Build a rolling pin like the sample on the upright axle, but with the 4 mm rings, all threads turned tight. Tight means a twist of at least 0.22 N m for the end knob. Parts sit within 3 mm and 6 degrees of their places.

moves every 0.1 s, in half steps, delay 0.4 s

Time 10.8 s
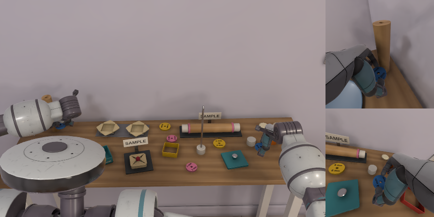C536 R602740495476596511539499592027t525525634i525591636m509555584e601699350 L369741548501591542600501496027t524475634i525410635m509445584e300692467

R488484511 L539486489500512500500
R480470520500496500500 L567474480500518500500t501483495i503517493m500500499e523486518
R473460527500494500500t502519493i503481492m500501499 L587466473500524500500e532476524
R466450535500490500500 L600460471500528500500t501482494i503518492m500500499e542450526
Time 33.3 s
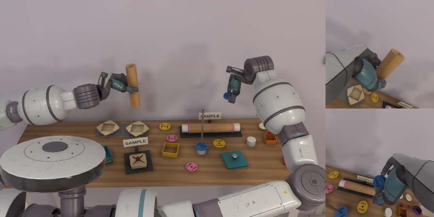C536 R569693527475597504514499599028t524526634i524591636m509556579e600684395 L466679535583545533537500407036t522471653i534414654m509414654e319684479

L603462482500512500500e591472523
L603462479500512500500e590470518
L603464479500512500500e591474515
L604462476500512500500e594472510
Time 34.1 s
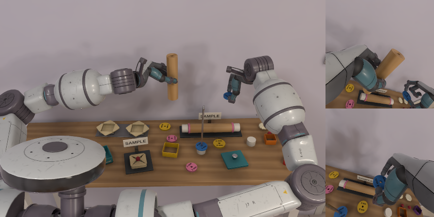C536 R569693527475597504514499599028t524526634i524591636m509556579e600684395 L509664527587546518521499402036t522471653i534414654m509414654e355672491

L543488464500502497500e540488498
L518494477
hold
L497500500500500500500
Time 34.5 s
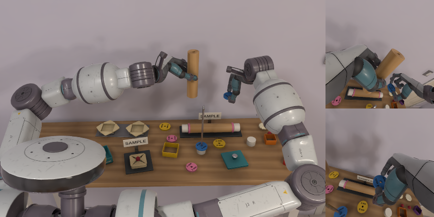C536 R569693527475597504514499599028t524526634i524591636m509556579e600684395 L529658521588547512513499401036t522471653i534414654m509414654e373666491

hold
hold
L505502486
L513506473
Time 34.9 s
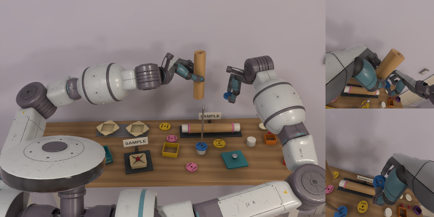C536 R569692527475597504514499599028t524526634i524591636m509556579e600684394 L532657516588545511513499401036t522471653i534414654m509414654e378665491

L520512460503500500500
L521514457
L517516465503500500500e516496498
L510516480
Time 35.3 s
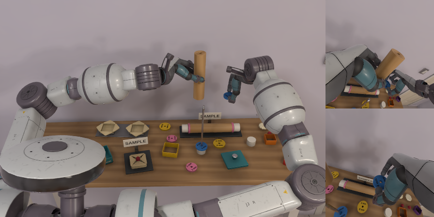C536 R569693527474597504514499599028t524526634i524591636m509556579e600684394 L533658515588546511513499401036t522471653i534414654m509414654e379665491

L504516492
L500516497
L499514498
L499512498
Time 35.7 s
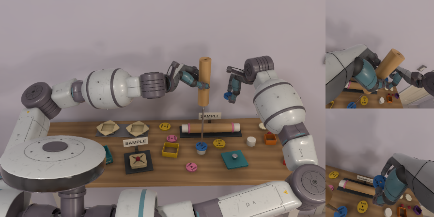C536 R570693527474597504514499599028t524526634i524591636m509556579e600684394 L537661508588546512513501401036t522471653i534414654m509414654e383665491

L500508500
hold
hold
hold
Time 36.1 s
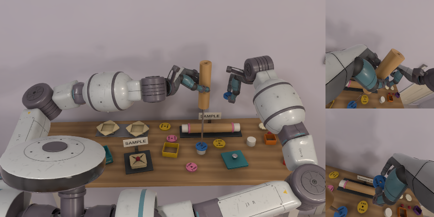C536 R569693527474597504514499599028t524526634i524591636m509556579e600684395 L537664507588546512513501401036t522471653i534414654m509414654e383666491

L499516498
L499534498e498516504
L500556500e495528506
L500564500e498534507
L500582500e497550510
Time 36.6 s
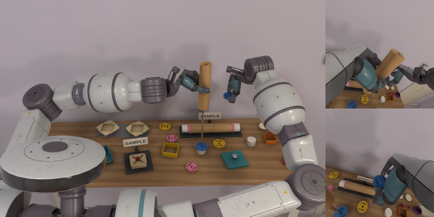C536 R569693527474597504514499599028t524526634i524591636m509556579e600684394 L537665507588546512513501401036t522471653i534414654m509414654e383667492

L498586501t505463488m499520492e494552509
L500594500e494558509
L500590500e498556507
L500592500e496554505
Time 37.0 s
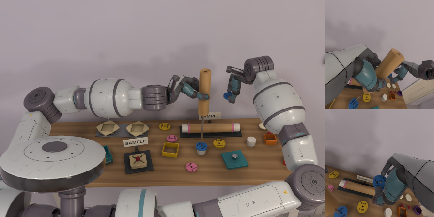C536 R569693527475597504514499599028t524526634i524591636m509556579e600684394 L537675507588546512513501401036t522471653i534414654m509414654e383672493

L499592498e498556504
L499590498e495556504
L500586500e497556502
L501568502e500544500
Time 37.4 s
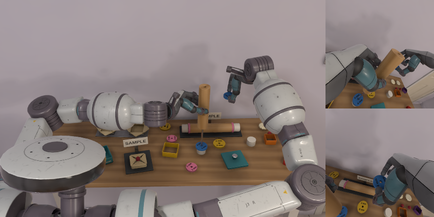C536 R569692527474597504514499599028t524526634i524591636m509556579e600684395 L537692507588546512513501401036t523471653i534414654m509414654e382683494

L500554500e502536499
L499536498e499536498
L499524498e499538498
L500512500
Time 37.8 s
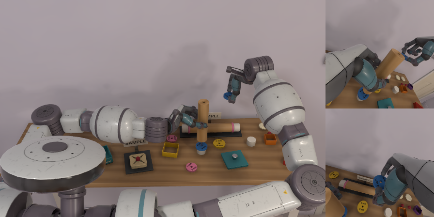C536 R569693527474597504514499599028t524526634i524591636m509556579e600684395 L537711507588546512513501401036t523471653i534414654m509414654e381695495

hold
hold
hold
R487496489500498500500 Lt502463488
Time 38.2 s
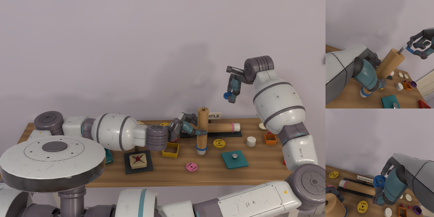C536 R569692527474597504514499599028t524526634i524591636m509556579e600684394 L537719507588546512513501401036t523471653i534414654m509414654e381702495

R472488476500496500500
R451478454500494500500
R441474439500492500500
R432472434500490500500
R432472434500490500500
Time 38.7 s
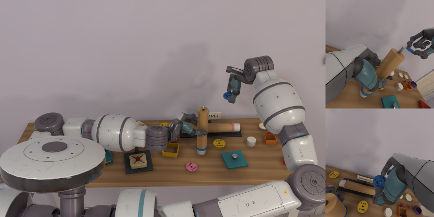C536 R569692526474597504514499599028t524526634i524591636m509556579e600684394 L537719507588546512513502401036t524471653i534415654m509414654e381703495

R444476447
R460482462498496501500
R479492481
R494498495498498501500
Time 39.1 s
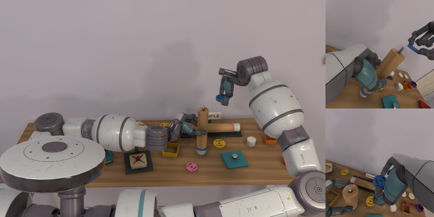C536 R557687516475597504509498600028t524526634i524591636m509556579e601684388 L537719507588546512513502401036t524471653i534415654m509414654e381703495

hold
Lt501463488
hold
R500500500
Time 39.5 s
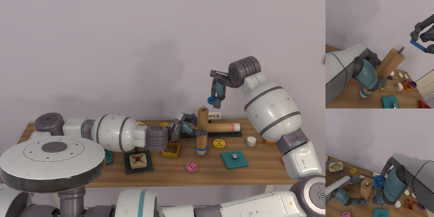C536 R549684507475597503506499600028t524526634i524591636m509556579e601684385 L537719507588546512513502401036t524471653i534415654m509414654e381703495

R497500500
R483502500
R464506499
R452510498
R452512498
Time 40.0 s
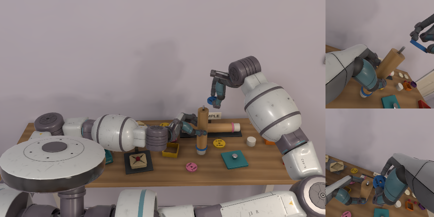C536 R548684507474597502505499600028t524526634i524591636m509556579e601684385 L537719507588546512513502401036t523471653i534415654m509414654e381703495

R468518501
R486520501
R500520500
R503518500
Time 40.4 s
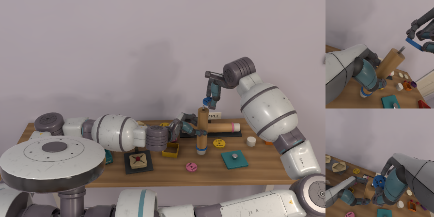C536 R543684506474597502505499600028t524526634i524591636m509556579e601684386 L537719507588546512513502401036t523471653i534415654m509414654e381703495

R501520502 Lt500463488
R500522503
R501524502
R501524502
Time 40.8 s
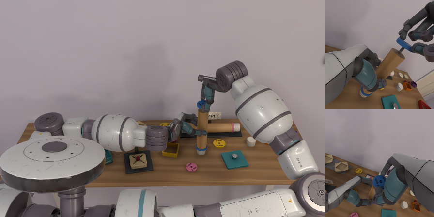C536 R538688506475597502505499600028t524526634i524591636m509556579e601684387 L537719507588546512513502401036t523471653i534415654m509414654e381703495

R500516500
hold
hold
hold
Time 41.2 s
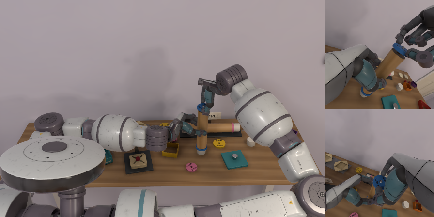C536 R538692506474597502505499600028t524526634i524591636m509556579e601685385 L537719507588546512513502401036t523471653i534415654m509414654e381703495

Rt500512497i502487496
Rt501500500i500499500
Rt500499500i500501500
Rt500499500
Rt500498500i500502500
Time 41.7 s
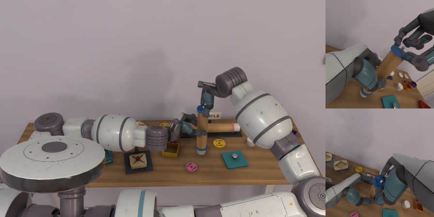C536 R538693506474597503505499600028t524526634i524591636m509556579e601685385 L537719507588546512513502401036t523471653i534415654m509414654e381703495

Ri500502500
Rt496495506i498506506m500500501
Rt497493511i498505509m500499506
Rt496495509m500500507
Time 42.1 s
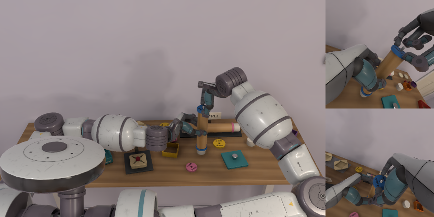C536 R538694506474597502505499600030t525524634i524592636m509556579e601685385 L537719507588546512513502401036t523471653i534415654m509414654e381703495

Rt499498504i499502504m500500507
Rt500501500m500500507
Rt501500500m500499506
R501494502m500499505
R501480502i500499500
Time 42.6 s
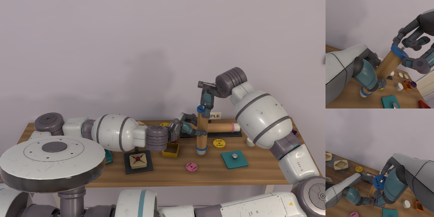C536 R538694506474597502505499600039t521517643i522598644m509556584e601685385 L537719507588546512513502401036t523471653i534415654m509414654e381703495

R501462502e499496516
R501448502
R500448500
R500452500
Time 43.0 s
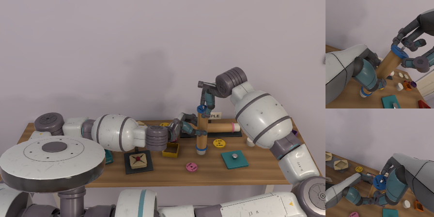C536 R538694506474597502505499600039t522518644i522600646m509555592e601685385 L537719507588546512513502401036t523471653i534415654m509414654e381703495

R500468500
R501486502
Lt499463488i498518495
hold
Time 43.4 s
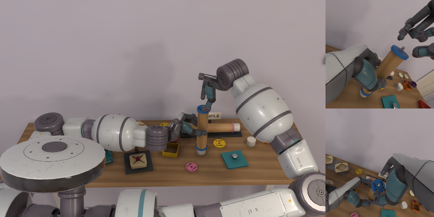C536 R538684506474597502505499600039t522517644i522599646m509555593e601683388 L537719507588546512513502401036t523471653i534415654m509414654e381703495

hold
hold
hold
hold
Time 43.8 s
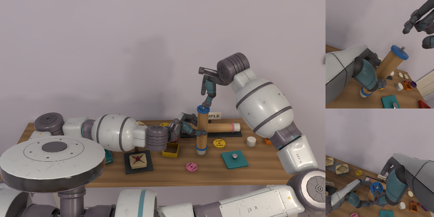C536 R538680506474597502505499600039t522517644i522599646m509555593e600682390 L537719507588546512513501401036t523471653i534415654m509414654e381703495

R501502502
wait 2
Rt501499501i500502501m500500501
Rt501493505i502509506m499501514
Rt501483508i504520509m498513538
Rt498476507i506525506m499548556
Rt495478502i507518501m501571544
Rt500487500i508506500m502552521
Rt501494499i506504500m502529502
Rm501512500
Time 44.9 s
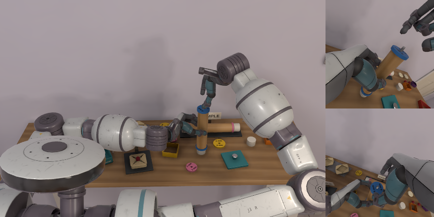C536 R538680506474597502505499600054t523509649i524610652m508556611e600682390 L537719507588546512513501401036t522471653i534415654m509414654e381703495

Rm500508500
Rm500504500
R508506504t500504501i500497501m500495500
R525514507499502498500t500507502i500493501m500490500
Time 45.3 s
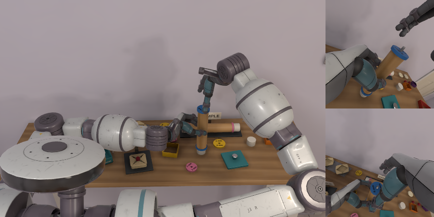C536 R538680506474597502505499600118t521487652i533628654m509622655e600682390 L537719507588546512513501401036t522471653i534415654m509414654e381703495

R550526511499504496500t500510501i500491501m500489500
R572536514499504491500t500511500i500491499m500490499
R589544517499506491500t500510499m500490499
R599548520497506490500t500509500i500495499m500489500
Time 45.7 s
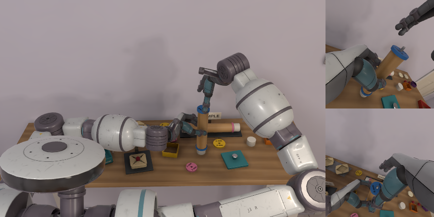C536 R539680506474597502505499600119t521488652i534628654m509629655e600682389 L537719507588546512513501401036t522471653i534415654m509414654e381703495

R599550520497508490500t500509500i500493500m500489501
R596552519499508488500t500510500i500490500m500489500
R593558519499508488500t500511500i500490500m500489500
R590564518499508488500t500510500i500490500m500495500
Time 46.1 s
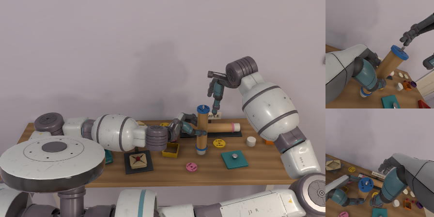C536 R552687509479598502508500600094t522501653i534616655m509614654e601684386 L537719507588546512513501401036t522471653i534415654m509414654e381703495

R583572516499508488500t500509500i500489500m500495500
R576580516499508488500t500502500i500498500
R568586515499506488500t501514498i499494499m500490498
R559592514499506488500t500499500i500498500m500499500
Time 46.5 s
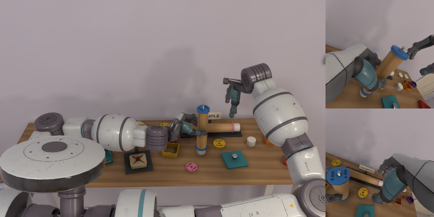C536 R571697512486599502513500599070t522513653i534606655m509600654e602687383 L537719507588546512513501401036t522471653i534415654m509414654e381703495

R553596511499506488500t500502500m500499500
R547598510499506491500t499496501m500504501
R535588507500506493500i500499500
R521572505
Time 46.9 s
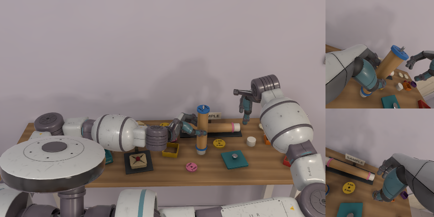C536 R587712515493600501518501598054t522522653i533598654m509594654e602689380 L537719507588546512513501401036t522471653i534415654m509414654e381703495

R507544502t500499500
R501520502
hold
hold
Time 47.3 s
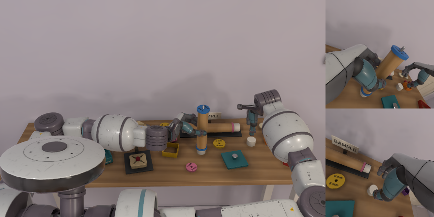C536 R597731517499600500522501598053t521522653i534595655m509594654e602692379 L537719507588546512513501401036t522471653i534415654m509414654e381703495

hold
R503516500
R503530498
R505546496
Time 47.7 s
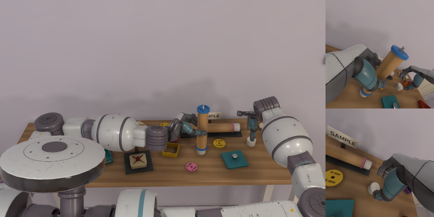C536 R598737517500600500522500598053t521521653i534595655m509595654e602692378 L537719507588546512513501401036t522471653i534415654m509414654e381703495

R503546500
R503544500
R501532502
R500518500
hold
